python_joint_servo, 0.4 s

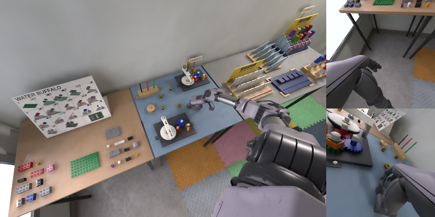R joints -19 54 75 94 -37 -59, 322 -583 -3, 0 -1 -100, 93 37 0, 9, tips 16 28 108, 22 62 109, 5 43 74, -11 40 66, -27 38 60. L joints -62 26 133 20 -56 35, 77 287 52, -41 -34 -84, -86 -17 49, 96, tips 15 12 123, 26 -105 124, 5 -106 125, -16 -106 122, -40 -102 103. Torso joints 540. Base. Head -53 60. Camera 200 -53 856, 30 -40 -87, -80 -60 0
right.servo_j([-0.324, 0.936, 1.305, 1.647, -0.639, -1.036])
right.gripper.move(0.009)
right.move_thumb(0.016, 0.028, 0.108)
right.move_index(0.022, 0.062, 0.109)
right.move_middle(0.005, 0.043, 0.074)
right.move_ring(-0.011, 0.040, 0.066)
right.move_little(-0.027, 0.038, 0.060)
left.servo_j([-1.084, 0.453, 2.321, 0.349, -0.972, 0.603])
left.gripper.move(0.096)
left.move_thumb(0.015, 0.012, 0.123)
left.move_index(0.026, -0.105, 0.124)
left.move_middle(0.005, -0.106, 0.125)
left.move_ring(-0.016, -0.106, 0.122)
left.move_little(-0.040, -0.102, 0.103)
torso.move(0.540)
base.move(0.000, 0.000, 0.000)
head.move(-0.922, 1.048)

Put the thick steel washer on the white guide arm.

right.servo_j([-0.329, 0.940, 1.311, 1.648, -0.636, -1.032])
right.gripper.move(0.000)
right.move_thumb(0.016, 0.033, 0.107)
right.move_index(0.021, 0.058, 0.108)
right.move_middle(0.005, 0.044, 0.070)
right.move_ring(-0.011, 0.040, 0.062)
right.move_little(-0.027, 0.038, 0.056)
left.servo_j([-1.084, 0.453, 2.321, 0.349, -0.971, 0.604])
